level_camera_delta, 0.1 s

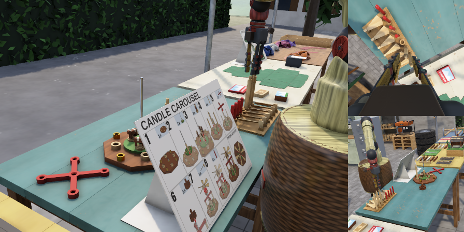R 359 291 1312, 0 100 -1, -50 1 87, 36. Base. Camera 500, 2 38 93, 100 -5 0

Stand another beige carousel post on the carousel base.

R499507500 B500500500
